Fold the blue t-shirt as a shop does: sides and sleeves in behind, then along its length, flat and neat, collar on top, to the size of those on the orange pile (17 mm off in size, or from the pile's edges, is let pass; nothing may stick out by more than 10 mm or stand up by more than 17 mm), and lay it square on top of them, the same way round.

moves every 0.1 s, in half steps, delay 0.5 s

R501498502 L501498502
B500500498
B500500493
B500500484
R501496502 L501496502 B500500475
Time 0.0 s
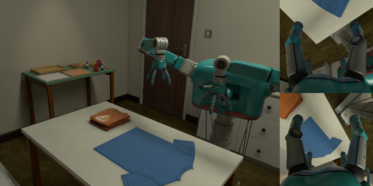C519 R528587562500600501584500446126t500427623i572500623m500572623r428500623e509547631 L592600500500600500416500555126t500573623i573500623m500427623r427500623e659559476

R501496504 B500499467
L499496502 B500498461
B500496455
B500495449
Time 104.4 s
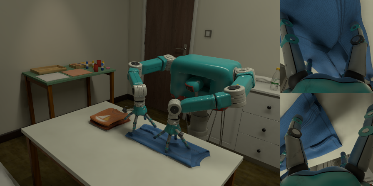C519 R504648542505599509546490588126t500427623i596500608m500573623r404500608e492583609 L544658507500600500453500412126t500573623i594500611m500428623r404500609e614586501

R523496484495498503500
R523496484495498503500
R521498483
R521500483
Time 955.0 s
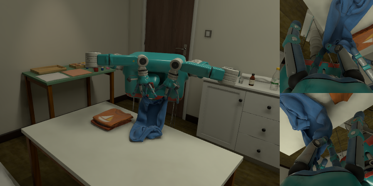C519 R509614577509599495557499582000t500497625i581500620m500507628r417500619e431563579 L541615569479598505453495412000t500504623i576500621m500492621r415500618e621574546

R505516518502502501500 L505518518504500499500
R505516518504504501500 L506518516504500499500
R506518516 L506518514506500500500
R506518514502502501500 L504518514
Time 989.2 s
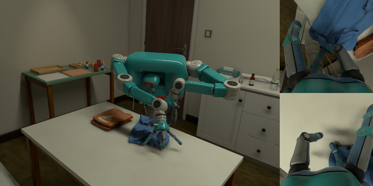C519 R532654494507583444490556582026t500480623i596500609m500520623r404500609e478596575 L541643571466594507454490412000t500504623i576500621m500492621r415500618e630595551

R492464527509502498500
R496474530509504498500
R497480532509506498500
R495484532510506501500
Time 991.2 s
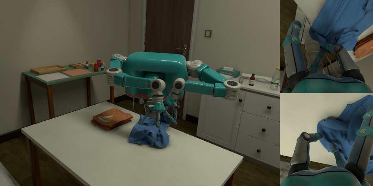C519 R527635518503595470501530595026t500480623i596500609m500520623r404500609e462585571 L541643571466594507454490412000t500504623i576500621m500492621r415500618e630595551

R495494526511502499500
R494496523511502499500
R496498515508502500500
hold
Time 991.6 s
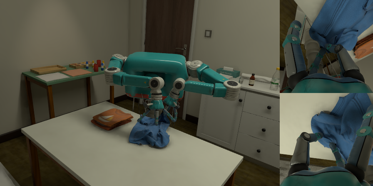C519 R525634523504598479502521598026t500480623i596500609m500520623r404500609e460585571 L541643571466594507454490412000t500504623i576500621m500492621r415500618e630595551

hold
hold
R493496496500502500500
R487498488498504499500
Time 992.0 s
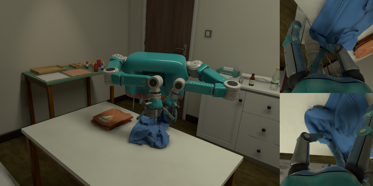C519 R524634528504599487504513599026t500480623i596500609m500520623r404500609e458585571 L541643571466594507454490412000t500504623i576500621m500492621r415500618e630595551

R480498482498508501500
R473500476498510501500
R469502471495512503500
R465504468495514503500
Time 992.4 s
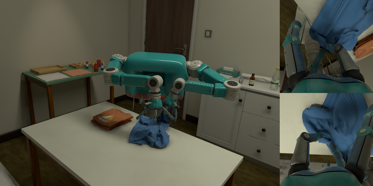C519 R524634529504599488504512599026t500480623i596500609m500520623r404500609e458585571 L541643571466594507454490412000t500504623i576500621m500492621r415500618e630595551

R464506467495514503500
R462508466493516502500
R462512466493518502500
R466514472495516503500
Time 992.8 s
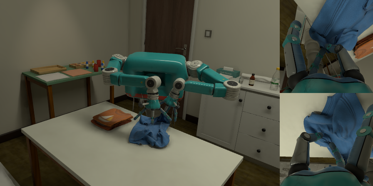C519 R519634525503599487510513599026t500480623i596500609m500520623r404500609e457585571 L541643571466594507454490412000t500504623i576500621m500492621r415500618e630595551

R470516475493516502500
R469518477493516502500
R469522479493514502500
R472528482493512504500
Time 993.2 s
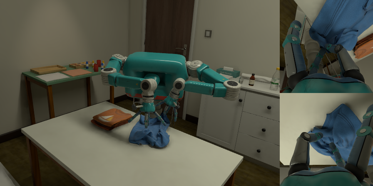C519 R511636517499599483521517596026t500480623i596500609m500520623r404500609e454586572 L541643571466594507454490412000t500504623i576500621m500492621r415500618e630595551

R475534485493514504500
R482534491493512502500
R489530495495508503500
R494528498498504501500
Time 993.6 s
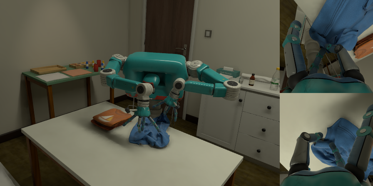C519 R504640511495598479532521592026t500480623i596500609m500520623r404500609e453588572 L541643571466594507454490412000t500504623i576500621m500492621r415500618e630595551

R500522500500502500500
R500518500
R500512500
R499508502498500499500
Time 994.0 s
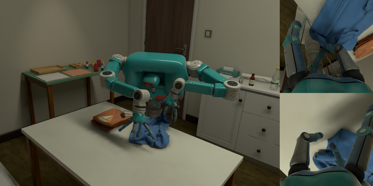C519 R499647507491596475540526588026t500480623i596500609m500520623r404500609e453592572 L541643571466594507454490412000t500504623i576500621m500492621r415500618e630595551

R499504502
hold
hold
hold
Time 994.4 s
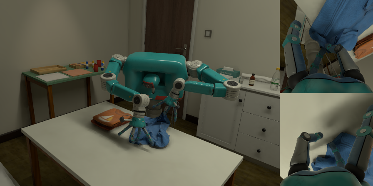C519 R498654506489596475543527586026t500480623i596500609m500520623r404500609e454595573 L541643571466594507454490412000t500504623i576500621m500492621r415500618e630595551

hold
hold
R502500501
R500500500
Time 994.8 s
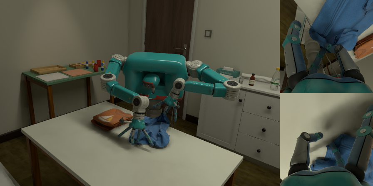C519 R497656506489596474543528586026t500480623i596500609m500520623r404500609e454596573 L541643571466594507454490412000t500504623i576500621m500492621r415500618e630595551

R500500500
R500500500
R499500502
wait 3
R501498502500502500500
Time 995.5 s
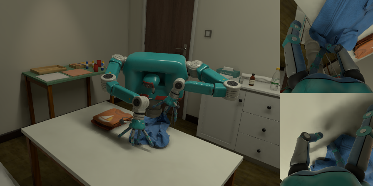C519 R497656506489596474543528586026t500480623i596500609m500520623r404500609e454596573 L541643571466594507454490412000t500504623i576500621m500492621r415500618e630595551

R503500505
R502502507
R500502506
R501502504
hold
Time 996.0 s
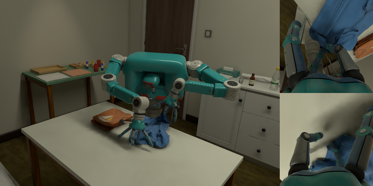C519 R497657506489596474543528586026t500480623i596500609m500520623r404500609e454596573 L541643571466594507454490412000t500504623i576500621m500492621r415500618e630595551

R499502502m500502501
hold
Rm500503502
R498500501m500504502
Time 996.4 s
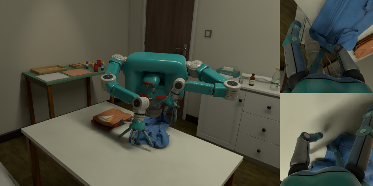C519 R498657507489596474544528585025t500480623i596500609m500519623r404500609e454597573 L541643571466594507454490412000t500504623i576500621m500492621r415500618e630595551

R495500503
R493500502m500505502
R491500502
R491500504m500506502
R489502503
R489502503
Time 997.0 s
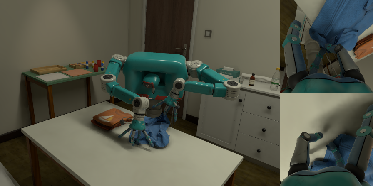C519 R498657507489596474544528586024t500480623i596500609m500517622r404500609e454597573 L541643571466594507454490412000t500504623i576500621m500492621r415500618e630595551

R488500505m500506503
R488500505
R489502503m500507503
R491502504
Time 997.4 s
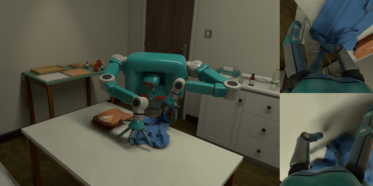C519 R496657507489596474544528585025t500480623i596500609m500518622r404500609e452597573 L541643571466594507454490412000t500504623i576500621m500492621r415500618e630595551

R491502504
R491502504
R491500504
hold
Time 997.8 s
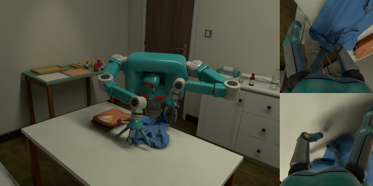C519 R494657508489596474544528585025t500480623i596500609m500519623r404500609e450597574 L541643571466594507454490412000t500504623i576500621m500492621r415500618e630595551

R495502503m500507502
hold
hold
hold
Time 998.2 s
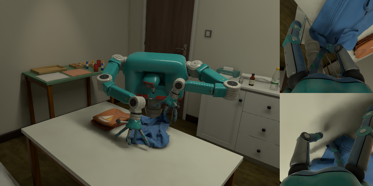C519 R493657508489596474544528585025t500480623i596500609m500519623r404500609e448597574 L541643571466594507454490412000t500504623i576500621m500492621r415500618e630595551

R499496502
R498496501
R498494499
R498488499m500505502
R500482500
R501478502500500500500m500499500
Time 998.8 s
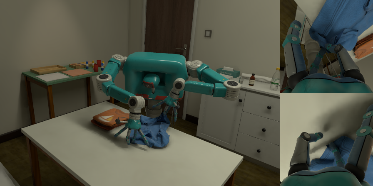C519 R492657508489596474544528585026t500480623i596500609m500519623r404500609e447597574 L541643571466594507454490412000t500504623i576500621m500492621r415500618e630595551

R501476502502500499500m500495498
R503474503
R510468509505498497500
R519462516507496496500m500498499
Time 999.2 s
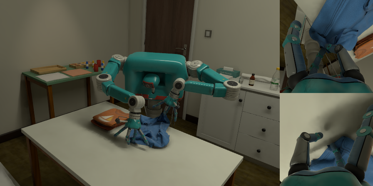C519 R492656508489596474544528585031t500480623i596500609m500524625r404500609e447596574 L541643571466594507454490412000t500504623i576500621m500492621r415500618e630595551

R526462520507494496500
R529464523507494496500
R532466526507496496500
R534472528507496496500
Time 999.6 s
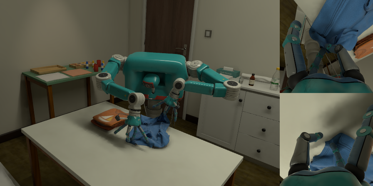C519 R492652508490596475544527586028t500480623i596500609m500522624r404500609e447594574 L541643571466594507454490412000t500504623i576500621m500492621r415500618e630595551

R534478528507496496500
R532482528509496498500
R534484528509496498500
R535486531509498498500
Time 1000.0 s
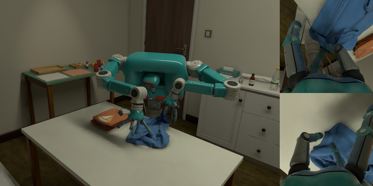C519 R497644512494598480541520589027t500480623i596500609m500520623r404500609e447591573 L541643571466594507454490412000t500504623i576500621m500492621r415500618e630595551

R535488531506498500500
R533490530506498500500
R530492527507496498500
R525494522
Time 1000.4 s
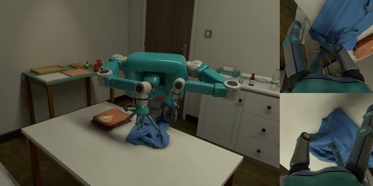C519 R504639518497599486539514591027t500480623i596500609m500520623r404500609e450589572 L541643571466594507454490412000t500504623i576500621m500492621r415500618e630595551

R518496517504498499500
R515496514
hold
hold
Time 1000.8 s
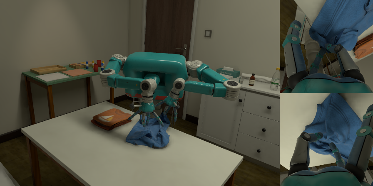C519 R512637525498600492537509593027t500480623i596500609m500520623r404500609e454588572 L541643571466594507454490412000t500504623i576500621m500492621r415500618e630595551

R499498502
hold
hold
R502498501500496500500
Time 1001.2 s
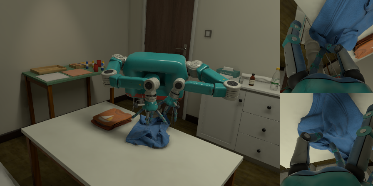C519 R516636529499600495535505593027t500480623i596500609m500520623r404500609e456589572 L541643571466594507454490412000t500504623i576500621m500492621r415500618e630595551

R506498500500492500500
R512498501498490499500
R514500502498486499500
R518500501496480501500
R520500502496478501500
R522500502496476499500
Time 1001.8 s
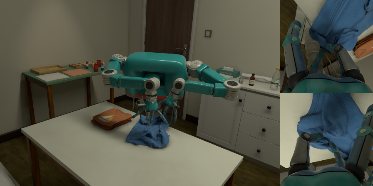C519 R517637529499600495534505594027t500480623i596500609m500520623r404500609e457589572 L541643571466594507454490412000t500504623i576500621m500492621r415500618e630595551

R525502501496474499500
R525502501496474501500
R525502501496474501500
R525502501496474499500
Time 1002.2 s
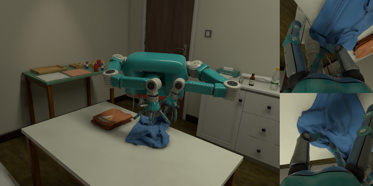C519 R519637529499600494525506597027t500480623i596500609m500520623r404500609e459589572 L541643571466594507454490412000t500504623i576500621m500492621r415500618e630595551

R525502501496474499500
R525500501496472501500
R525500501496472501500
R525502501496474501500
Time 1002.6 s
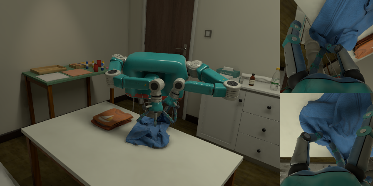C519 R525638528501600490504509599027t500480623i596500609m500520623r404500609e462589572 L541643571466594507454490412000t500504623i576500621m500492621r415500618e630595551

R525502501496474499500
R525500501496474499500
R525500501496474501500
R523500500496474501500
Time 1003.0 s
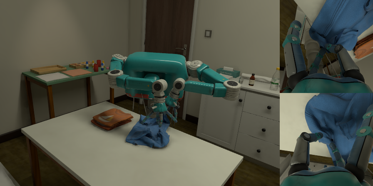C519 R530639528504599488484512598027t500480623i596500609m500520623r404500609e466589572 L541643571466594507454490412000t500504623i576500621m500492621r415500618e630595551

R520500502496478499500
R518502501496480499500
R515500500498484499500
R510498501498488499500
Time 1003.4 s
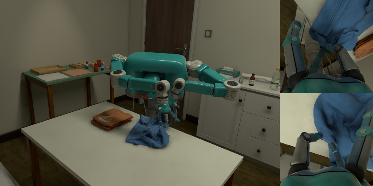C519 R536640528507599486464515592027t500480623i596500609m500520623r404500609e469589572 L541643571466594507454490412000t500504623i576500621m500492621r415500618e630595551

R508498502498492499500
hold
R501498502500498500500
R501498502
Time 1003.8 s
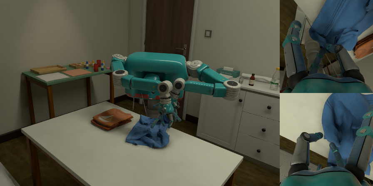C519 R541641528510598485449518584027t500480623i596500609m500520623r404500609e472589573 L541643571466594507454490412000t500504623i576500621m500492621r415500618e630595551

hold
hold
R498498501 L498498501 B500500502
R494498500500502500500 L496498501500502500500 B500500505
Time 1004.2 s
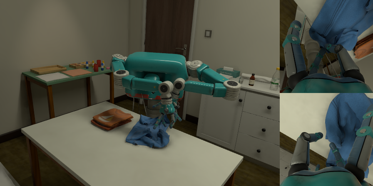C519 R542641528511598485443519580027t500480623i596500609m500520623r404500609e473589573 L541643571466594507454490412000t500504623i576500621m500492621r415500618e630595551

R492496500 L496498501 B500500510
R493496502 L496496501498502499500 B500500514
R491496504500502500500 L496496501498504499500 B500501517
R485498500500506500500e484494498 L492498500500504500500 B500501519
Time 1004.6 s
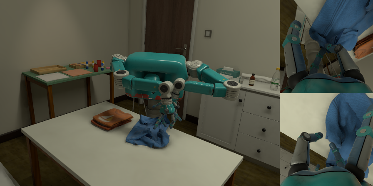C519 R542641528511598485443519580027t500480623i596500609m500520623r404500609e474589573 L541643571466594507454490412000t500504623i576500621m500492621r415500618e630595551

R480498498500506500500 L488498499500506500500 B500502521
R477496500500506500500 L486498498500506500500 B500503522
R473498499500508500500 L484498500500506500500 B500504522
R472498496500508500500 L482498499500508500500 B500505521
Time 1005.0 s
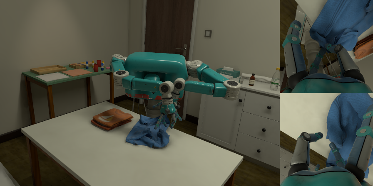C519 R544641528511598485441519579027t500480623i596500609m500520623r404500609e473589572 L542643571466594506455490411000t500504623i576500621m500492621r415500618e630595553

R470498496500508500500 L482498497500508500500 B500506521
R469498498500508500500 L484496498500508500500 B500507520
R471496500500508500500 L484496498500508500500 B500508518
R475496499500506500500 L486498498499508502500 B500508516
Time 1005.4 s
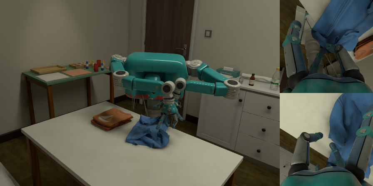C519 R546641529512598485440519578027t500480623i596500609m500520623r404500609e473589567 L543643571466594506457490410000t500504623i576500621m500492621r415500618e632595558

R478498498500506500500 L488498499499506502500 B501509514
R482498499500506500500 L490496499500506500500 B501510511
R484498500500504500500 L490496499 B501511505
R484496500500504500500 L490498499498504499500
